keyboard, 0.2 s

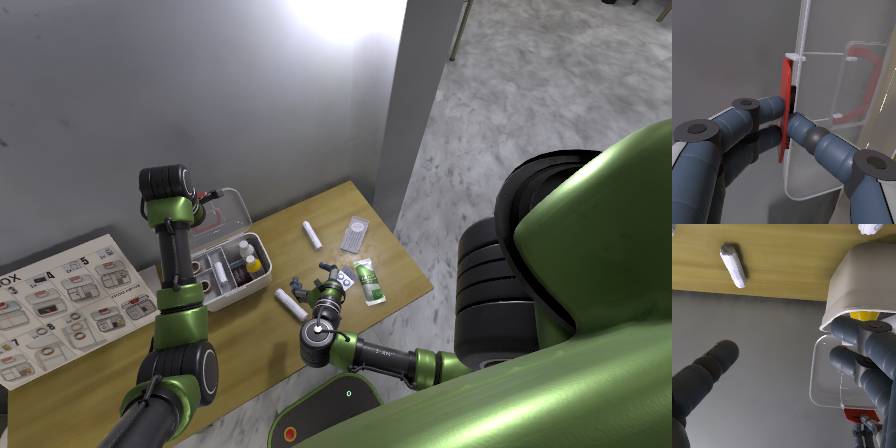R -68 774 336, -40 58 71, -81 14 -57, 63, tips 0 -41 146, 12 40 147, -12 40 147. L -384 647 492, -37 63 68, 30 77 -56, 0, tips 0 9 145, 12 -7 147, -12 -7 147. Base. Camera 946, 0 84 54, 100 0 0

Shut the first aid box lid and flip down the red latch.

L> d11 r3 s20 i3 j2
